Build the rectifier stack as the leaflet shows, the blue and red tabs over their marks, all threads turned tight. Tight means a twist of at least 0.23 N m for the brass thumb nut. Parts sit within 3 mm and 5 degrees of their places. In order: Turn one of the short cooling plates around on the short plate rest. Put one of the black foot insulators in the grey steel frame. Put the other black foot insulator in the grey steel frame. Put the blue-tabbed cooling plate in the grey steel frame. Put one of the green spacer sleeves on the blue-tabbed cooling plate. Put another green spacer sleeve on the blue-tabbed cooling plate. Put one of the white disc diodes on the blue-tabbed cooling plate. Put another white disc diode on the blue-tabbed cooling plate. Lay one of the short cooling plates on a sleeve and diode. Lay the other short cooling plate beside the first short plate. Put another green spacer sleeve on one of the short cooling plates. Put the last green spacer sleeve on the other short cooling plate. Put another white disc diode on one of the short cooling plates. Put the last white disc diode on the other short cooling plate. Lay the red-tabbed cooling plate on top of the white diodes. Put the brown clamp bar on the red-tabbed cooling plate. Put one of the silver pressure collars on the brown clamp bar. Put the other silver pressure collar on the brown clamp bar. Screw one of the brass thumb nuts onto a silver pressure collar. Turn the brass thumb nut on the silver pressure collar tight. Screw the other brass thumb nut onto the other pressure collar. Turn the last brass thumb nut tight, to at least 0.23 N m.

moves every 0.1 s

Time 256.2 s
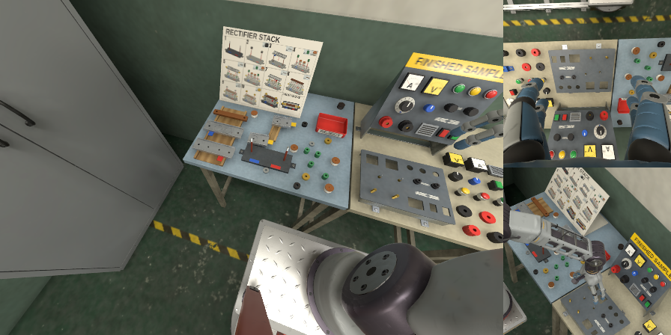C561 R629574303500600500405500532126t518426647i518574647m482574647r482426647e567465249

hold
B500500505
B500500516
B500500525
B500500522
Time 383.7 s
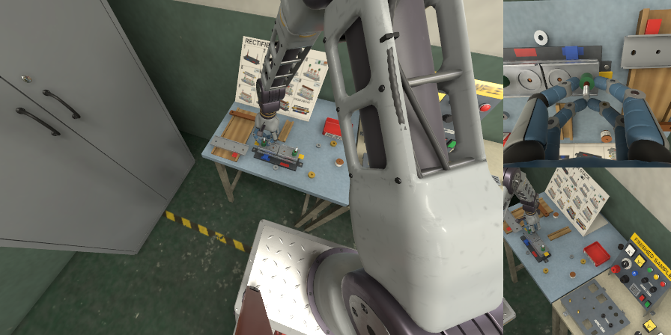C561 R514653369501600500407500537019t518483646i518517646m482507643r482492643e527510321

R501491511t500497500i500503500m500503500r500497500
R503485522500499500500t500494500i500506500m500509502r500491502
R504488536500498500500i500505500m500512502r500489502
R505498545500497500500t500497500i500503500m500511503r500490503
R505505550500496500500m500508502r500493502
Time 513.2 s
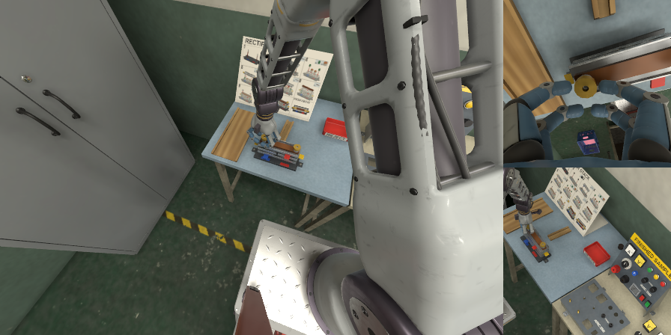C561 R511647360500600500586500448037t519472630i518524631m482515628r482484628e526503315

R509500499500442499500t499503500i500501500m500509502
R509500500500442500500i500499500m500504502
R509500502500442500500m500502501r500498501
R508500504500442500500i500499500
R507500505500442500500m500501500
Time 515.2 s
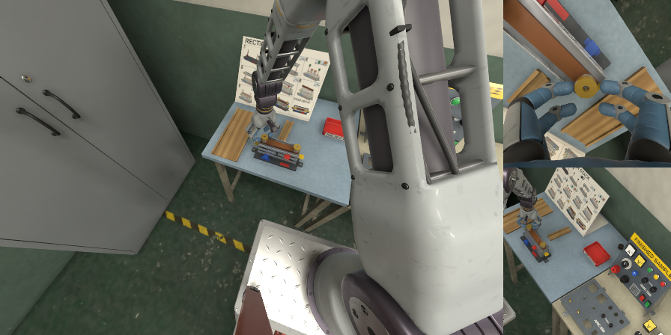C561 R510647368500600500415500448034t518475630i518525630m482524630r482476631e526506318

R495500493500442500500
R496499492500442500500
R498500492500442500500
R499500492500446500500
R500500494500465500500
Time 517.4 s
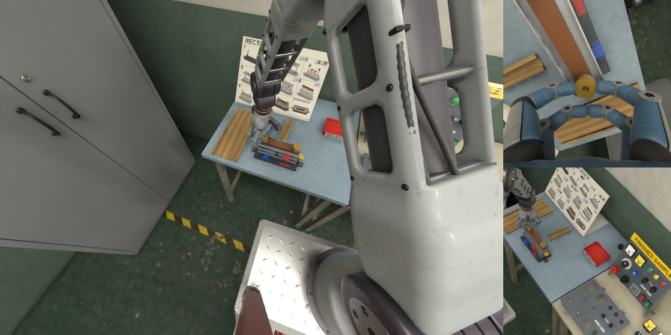C561 R510647368500600500420500440022t518480631i518518630m482507626r482494626e525506317

R507500505500559500500t501511495i500483492
R508500504500559500500i500484492m500495497r500505497
R509500502500558500500t501510495i500485493m500496498r500504498
R509501500500558500500t500509496i500486494m500497499
R509500497500558500500i500487494m500498499r500503499
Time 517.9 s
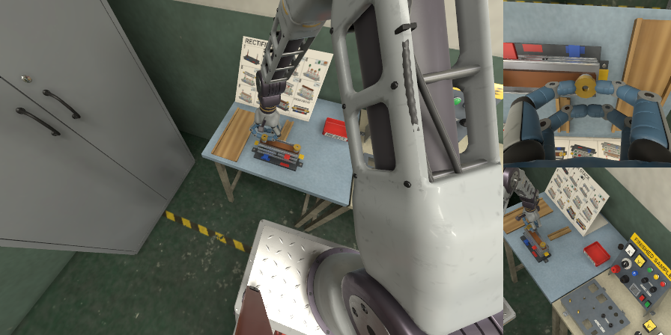C561 R514647369500600500409500541022t519479631i518517630m482506627r482494627e528506318

R508500496500558500500t499508496i500488495r500502499
R507501495501558500500m500499499
R505501493501558500500i500488495
R504501492500559501500t500507497i500489495r500501500
R502501492500559501500m500499500
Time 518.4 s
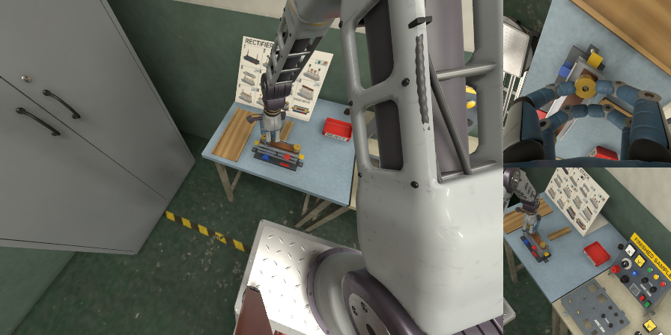C561 R517647365499600500492500600023t518479631i518518631m482507627r482494627e530504317

R500501491500558500500
R498500491500558500500r500501499
R497501492500558500500
R495501493500558500500
R494500494500558500500
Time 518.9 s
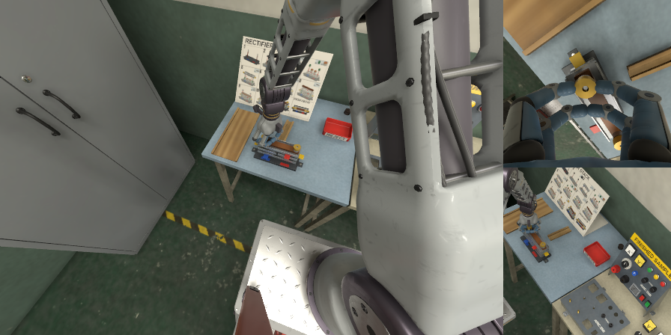C561 R516647361500600500583500557023t518479631i518518631m482507627r482493627e529503316

R493501495500559500500
R491501497500559500500
R491501499500558500500
R491501501500558501500
R492501503500558501500
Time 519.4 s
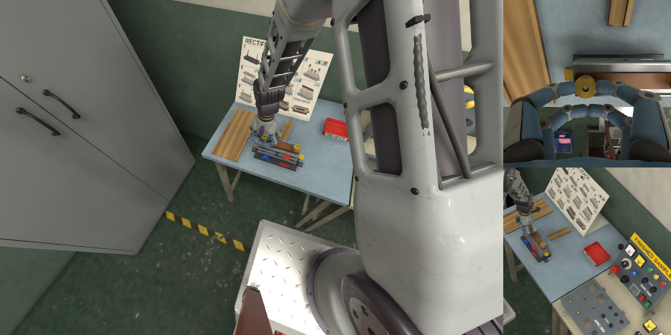C561 R511647360500600501589501455023t518479631i518518631m482507627r482493627e526503315

R492500505500558500500
R493500506499555500500
R496501504500535500500
R499501502500513500500
hold
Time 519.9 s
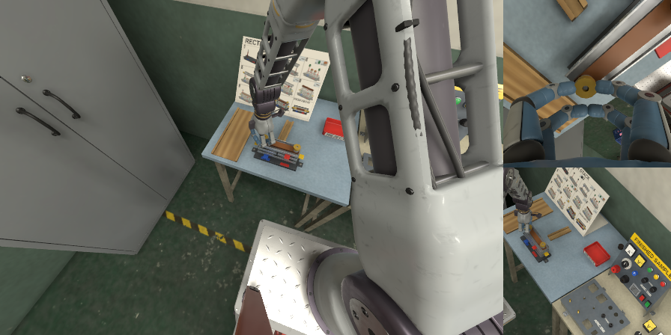C561 R509647362500600500546500411023t518479631i518518631m482507627r482493627e524504315

hold
Rt500506497i500491496
Rt500502499i500497499m500499500r500501500
Rt500499500i500500501m500501500r500499500
Ri500501500
Rt500499500m500502500r500499500
R500500500500496500500t500499500i500501499r500498500
R503500499500476500500t500497500i500502500m500503500r500497500
R507500498500455500500t500494499i500506499m500509501r500490501
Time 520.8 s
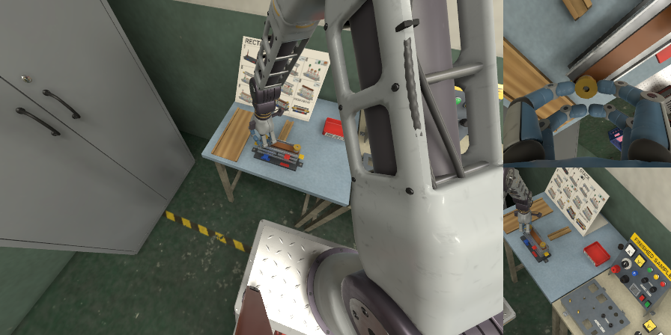C561 R509647362500600500558500419028t518477631i518521631m482509628r482491627e525504316

R509500500500445500500t500495500i500508499m500514502r500486502
R507500501500442500500t500499500i500506499r500487502
R506500503500442500500t500502500i500502500m500509502r500491502
R505500504500442500500i500498500
R503500505500442500500
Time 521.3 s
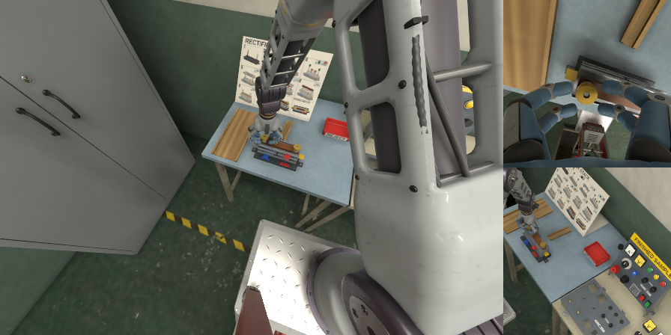C561 R513647363500600500600500508037t518474630i518527630m482524630r482477630e527504316

R500500505500441499500
R499500504500441499500t500501500
R498500503500442500500
R499500501500442500500
R499500500500442500500
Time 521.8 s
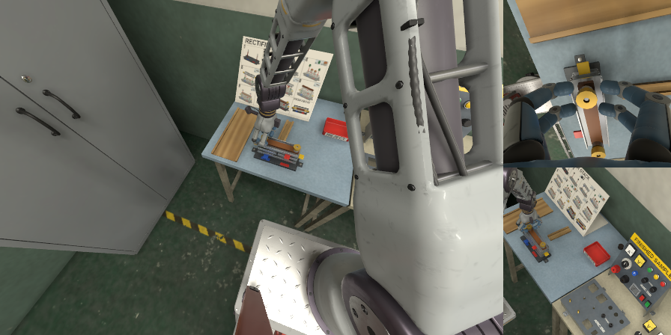C561 R513647364500600500541500591034t518475630i518525630m482524630r482476630e527504317

R500500500500442500500
R500500500500442500500
R500500500500442499500
R500500500500441499500
R500500500500441500500
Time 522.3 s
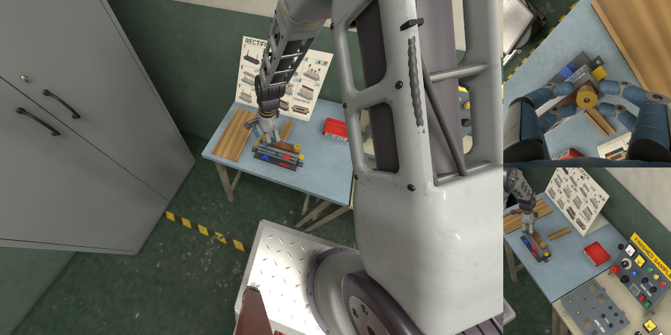C561 R513647364500600500440500580034t518475630i518525630m482524630r482476630e527504317

R500500500499442500500
R500500500500442500500
R500501500500442500500
R500500500500442499500
R500500500500442499500
